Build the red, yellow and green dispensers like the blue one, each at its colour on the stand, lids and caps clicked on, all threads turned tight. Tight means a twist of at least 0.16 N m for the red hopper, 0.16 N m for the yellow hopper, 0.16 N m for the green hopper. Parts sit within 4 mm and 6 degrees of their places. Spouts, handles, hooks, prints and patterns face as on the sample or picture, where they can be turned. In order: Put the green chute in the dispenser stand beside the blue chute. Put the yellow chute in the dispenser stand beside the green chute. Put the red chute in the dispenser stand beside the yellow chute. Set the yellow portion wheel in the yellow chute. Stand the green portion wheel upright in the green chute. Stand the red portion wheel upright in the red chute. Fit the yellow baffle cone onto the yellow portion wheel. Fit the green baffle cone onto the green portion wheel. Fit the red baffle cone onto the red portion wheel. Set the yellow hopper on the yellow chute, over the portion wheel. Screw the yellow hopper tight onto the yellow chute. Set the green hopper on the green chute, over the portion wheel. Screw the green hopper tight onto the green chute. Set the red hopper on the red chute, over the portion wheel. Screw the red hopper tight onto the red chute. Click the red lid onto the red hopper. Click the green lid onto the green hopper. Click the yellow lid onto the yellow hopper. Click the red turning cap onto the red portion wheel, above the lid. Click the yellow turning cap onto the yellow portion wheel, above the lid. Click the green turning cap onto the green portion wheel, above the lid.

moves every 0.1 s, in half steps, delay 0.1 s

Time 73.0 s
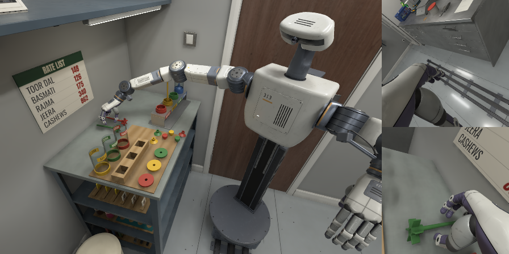C537 R391670474492598480418482446040t515519625i524575625m507574626r490540566l479539560e489599506 L602611311500600500568500573096t515512623i521394624m504394625r487393622l472396602e700584322

hold
R500500500
R500500500
R498510497
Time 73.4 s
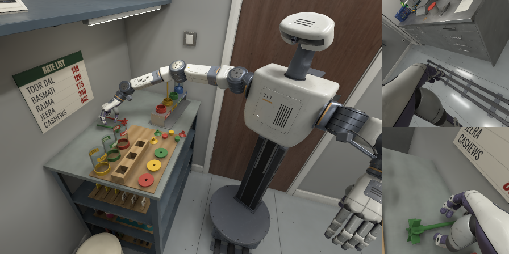C537 R391670474492598481418483446040t515519625i524575625m507574626r490540566l479539560e489599506 L602611311500600500568500573096t515512623i521394624m504394625r487393622l472396602e700584322

R498524494
R497530492
R497530492t500506500i500495500m500494500
R497526495e497528485
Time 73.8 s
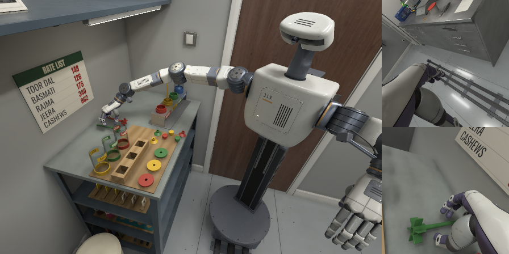C537 R391674473492598480418483446040t515519625i524575625m507574626r490540566l479539560e488602503 L602611311500600500568500573096t515512623i521394624m504394625r487393622l472396602e700584322

R498522497t500506500i500495500m500494500e499526488
R502516499t500505500i500495500m500494500
Rt500505500i500495500m500494500
Rt500505500i500495500m500494499
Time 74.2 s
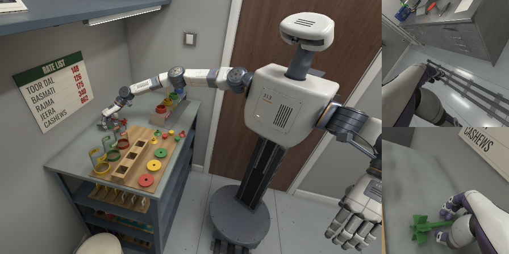C537 R390678472492598480418483446025t515527625i524568625m507566626r490540566l479539560e488606501 L602611311500600500568500573096t515512623i521394624m504394625r487393622l472396602e700584322

Rt500505500i500495500m500494499
Rt500505500i500495500m500494500
Rt500505500i500495500m500495500
Rt500506500i500495500m500495500
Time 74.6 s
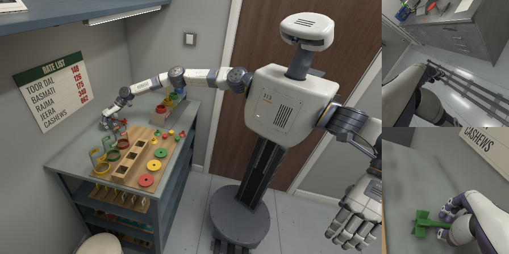C537 R390678472492598480418483446014t515532625i524562625m507559626r490540566l479539560e488606501 L602611311500600500568500573096t515512623i521394624m504394625r487393622l472396602e700584322

Rt500500499i500495500m500500499
Ri500495500
Ri500494500
Ri499494500
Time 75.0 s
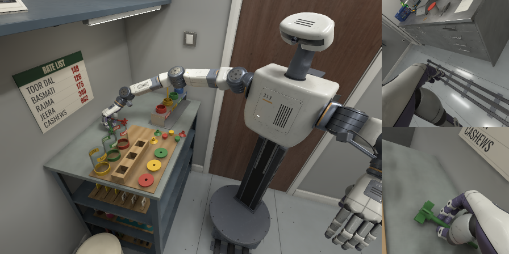C537 R390678472492598480418483446010t515532624i524556626m507558625r490540566l479539560e488606501 L602611311500600500568500573096t515512623i521394624m504394625r487393622l472396602e700584322

R499498498t500503500i499499499m499499500
R499492498t500508498i499498498m499497499r500500499l500500498
R500484500t501513497i499497498m499495498r500500497
R499474503i499496498l501500497
